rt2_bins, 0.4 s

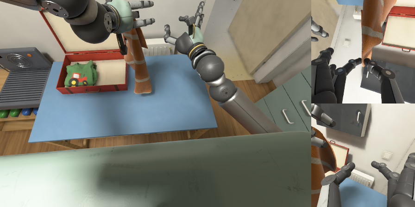R 597 -118 471, 95 30 -3, 30 -91 30, 40, tips 0 -30 145, 23 103 129, 0 28 147, -23 103 129. L 589 46 517, 85 -23 -47, 18 97 -15, 1, tips 0 10 145, 23 -78 145, 0 -9 148, -23 -78 145. Base. Head -5 64. Camera 116 -6 804, 44 -4 -90, -8 -100 0

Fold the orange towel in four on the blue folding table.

0 120 154 97 143 151 168 175 128 128 128 128 128 128 128 128 128 128 128 128 128 128 128 128 128 128 255 128 128 128 128 128 128 128 128 128 128 128 128 128 128 128 128 128
